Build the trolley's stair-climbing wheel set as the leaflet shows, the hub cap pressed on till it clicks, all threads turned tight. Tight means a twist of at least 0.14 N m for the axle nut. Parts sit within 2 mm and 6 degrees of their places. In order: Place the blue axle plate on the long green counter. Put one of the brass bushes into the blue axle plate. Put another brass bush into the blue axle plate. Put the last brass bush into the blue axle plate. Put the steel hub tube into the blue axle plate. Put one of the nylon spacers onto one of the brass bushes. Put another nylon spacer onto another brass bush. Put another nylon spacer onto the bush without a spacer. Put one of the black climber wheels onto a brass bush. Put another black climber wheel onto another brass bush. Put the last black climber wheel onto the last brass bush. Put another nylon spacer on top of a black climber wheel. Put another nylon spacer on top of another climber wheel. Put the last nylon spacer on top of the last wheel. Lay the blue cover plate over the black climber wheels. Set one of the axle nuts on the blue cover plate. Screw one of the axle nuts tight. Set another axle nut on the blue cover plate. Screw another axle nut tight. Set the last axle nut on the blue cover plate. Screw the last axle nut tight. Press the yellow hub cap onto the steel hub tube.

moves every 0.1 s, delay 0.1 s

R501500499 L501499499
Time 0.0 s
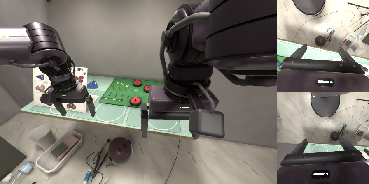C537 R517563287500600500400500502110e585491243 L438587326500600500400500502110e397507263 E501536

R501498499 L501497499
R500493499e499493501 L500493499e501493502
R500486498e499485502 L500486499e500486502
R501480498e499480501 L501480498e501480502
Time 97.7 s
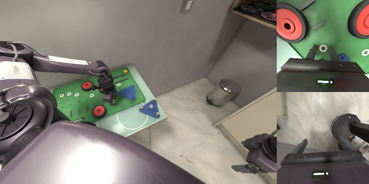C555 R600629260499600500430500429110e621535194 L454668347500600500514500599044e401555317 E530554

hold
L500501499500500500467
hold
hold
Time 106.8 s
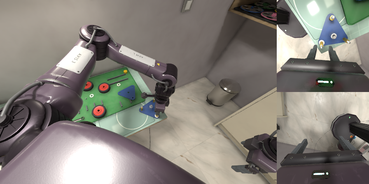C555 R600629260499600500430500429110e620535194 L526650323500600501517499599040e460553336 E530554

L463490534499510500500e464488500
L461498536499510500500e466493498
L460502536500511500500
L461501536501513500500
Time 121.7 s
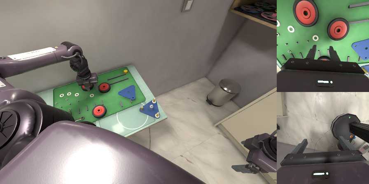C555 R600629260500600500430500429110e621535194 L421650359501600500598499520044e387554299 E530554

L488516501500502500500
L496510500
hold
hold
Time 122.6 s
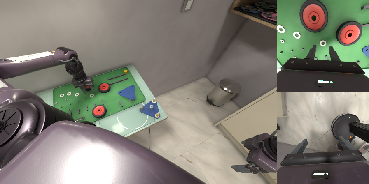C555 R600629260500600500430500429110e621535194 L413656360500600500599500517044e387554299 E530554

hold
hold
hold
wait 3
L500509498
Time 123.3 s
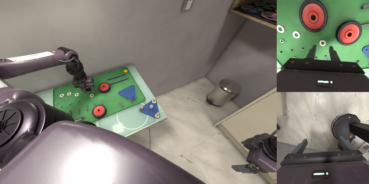C555 R600629260500600500430500429110e621535194 L414656360500600500599500517044e387554299 E530554

L500519498
L500521499
L500519499
L500514499501500500500
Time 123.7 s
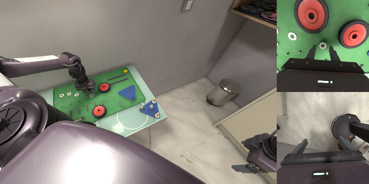C555 R600629260500600500430500429110e621535194 L414664360500600499599500517044e389554302 E530554

L501509499
hold
L500500499
L500499499
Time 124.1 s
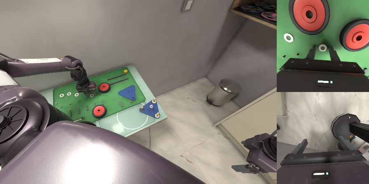C555 R600629260500600500430500429110e621535194 L414668360500600500599500517044e390554304 E530554

L500499499500500500460
L500499499500500500460
L500499499500500500460
hold
L501499499500500500469
hold
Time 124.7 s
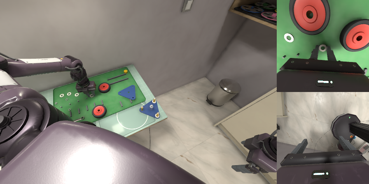C555 R600629260500600500430500429110e621535194 L414668360500600500599500517026e390554304 E530554

hold
hold
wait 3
L500485499
L501469498
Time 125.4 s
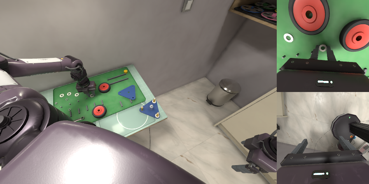C555 R600629260500600500430500429110e621535194 L414667360500600500599500517026e390554304 E530554

L507459496
L517457493
L532467489
L545481485
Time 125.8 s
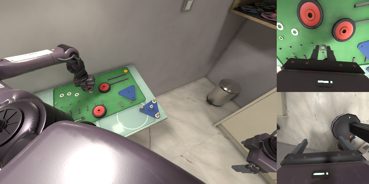C555 R600629260500600500430500429110e622535194 L420650358500600501599499517026e386554298 E530554

L551491483
L552496482
L552497482
L552497482
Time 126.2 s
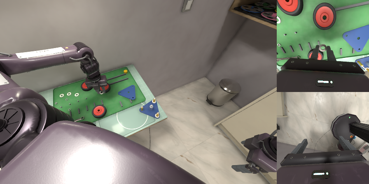C555 R600629260499600500430500429110e621535194 L442646351500600500599500517026e389553303 E530554

L552497482
L552497482e528494531
Re501501501 L551498483e533492531
L551498483
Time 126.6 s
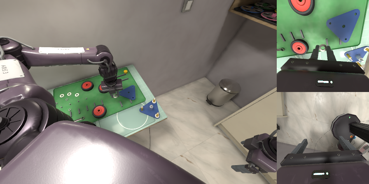C555 R600629260500600500430500429110e621535194 L465646343500600500599500517026e399552315 E530554

L551497482
L552497482
L551498483
L549499484e548497520
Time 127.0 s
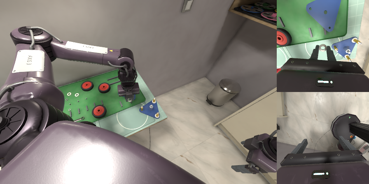C555 R600629260499600500430500429110e621535194 L488645336500600500599500517026e417550328 E530554

L541504486e542500515
L530510490
L515513494
L503514498
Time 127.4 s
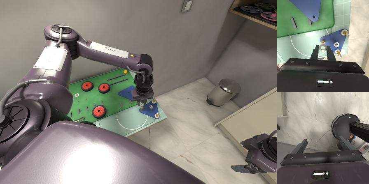C555 R600630260499600500430500429110e621536194 L504649330500600500599500517026e435552335 E530554

L498512500
L497510499
L499505499
hold
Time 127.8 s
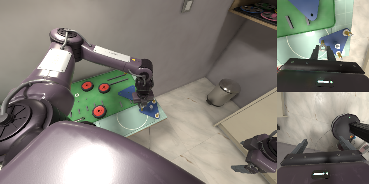C555 R600630260499600500430500429110e621536194 L504654330500600500599500517026e437554335 E530554

hold
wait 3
L498499500
hold
L498500500
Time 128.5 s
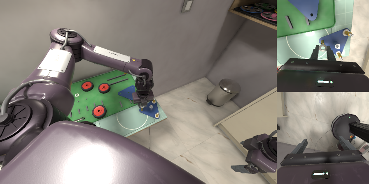C555 R600630260499600500430500429110e621536194 L504654330500600500599500517026e437555335 E530554

hold
hold
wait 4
L499502500
L499505501
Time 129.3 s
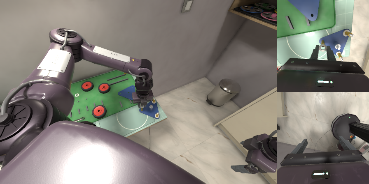C555 R600630260499600500430500429110e621536194 L504654331500600500599500517026e437555335 E530554

L499508501497500499500
L499509500493500499500
L499508500492500498500
L499505500493500498500
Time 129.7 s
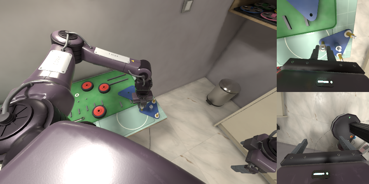C555 R600630260499600500430500429110e621536194 L504658331501600495599500517026e437556335 E530554

L499504500
L499503500
L499502498500500500500
hold
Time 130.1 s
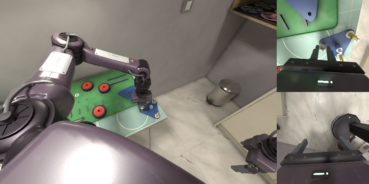C555 R600630260499600500430500429110e621536194 L504660331502599488599500517026e436558335 E530554

L500500497
hold
L499501497501500500500
L499501498502500500500
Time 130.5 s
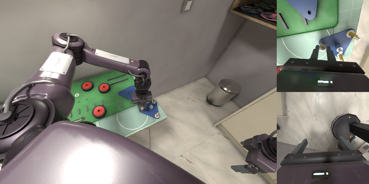C555 R600630260499600500430500429110e621536194 L504660331502599488599500517026e436558335 E530554

L499501499504500501500
L499501500506500501500
L499501500506500501500
L499501501506500501500
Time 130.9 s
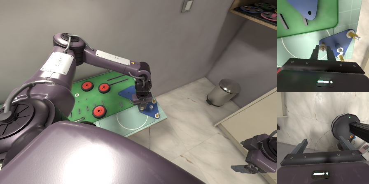C555 R600630260499600500430500429110e621536194 L504661331501600494599500517026e437558335 E530554

hold
hold
hold
L499503500
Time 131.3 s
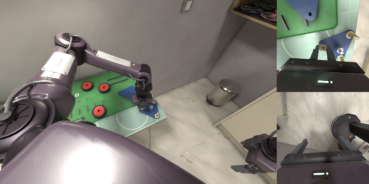C555 R600630260499600500430500429110e621536194 L504661331500600500599500517026e438558335 E530554

L499508500501500500500
L499510499
L500509499
L500508499
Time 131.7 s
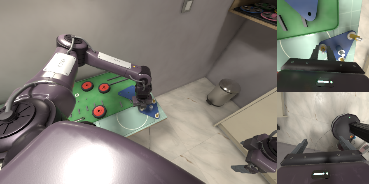C555 R600630260499600500430500429110e621536194 L504664331500600500599500517026e439560335 E530554

L499508499
L499507500e505501501
L499505500
L499502499
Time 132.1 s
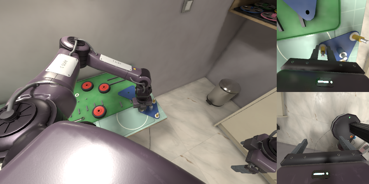C555 R600630260499600500430500429110e621536194 L504668331500600500599500517026e440561335 E530554

hold
L499500499
hold
L499500500500500500514
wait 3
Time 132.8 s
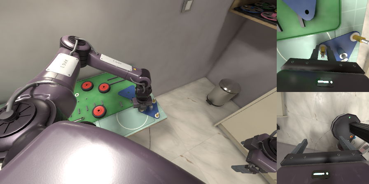C555 R600629260499600500430500429110e621536194 L504668331500600500599500517026e440561335 E530554

hold
hold
hold
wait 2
L499486499
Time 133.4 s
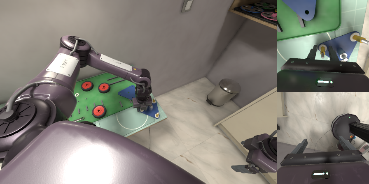C555 R600629260499600500430500429110e621536194 L504668331500600500599500517040e440561335 E530554

L499471499
L497459499
L490455498500501500540
L474464498500502500540
